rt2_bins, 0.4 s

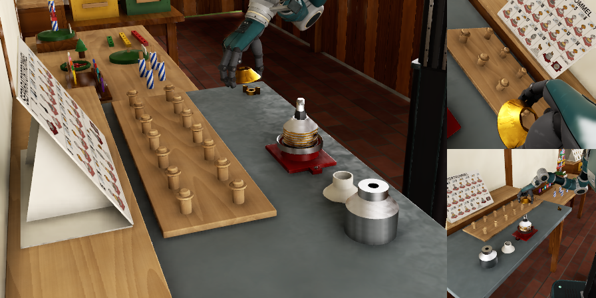R 443 -259 168, 3 3 -100, 99 -14 3, 73, tips 15 2 124, 24 90 125, 6 91 125, -10 41 63, -21 40 57. Base. Camera 1467 656 615, -65 -63 -42, -68 73 -4

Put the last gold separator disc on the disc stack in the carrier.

0 122 203 136 129 129 141 68 128 128 128 128 128 128 128 128 128 128 128 128 128 128 128 128 128 128
